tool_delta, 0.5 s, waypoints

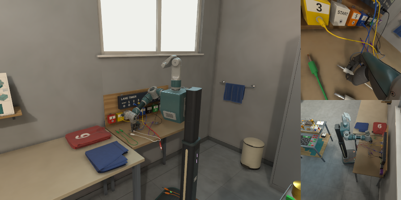R -165 741 1598, -15 99 6, 38 0 93, 12, tips 15 33 124, 24 60 125, 6 59 124, -10 40 66, -22 39 59. Base. Camera 1556, 0 26 96, 100 0 0

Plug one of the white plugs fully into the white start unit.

R500502502500500500488t500507498i500497499m500498499r500500497l501501496 B500500500
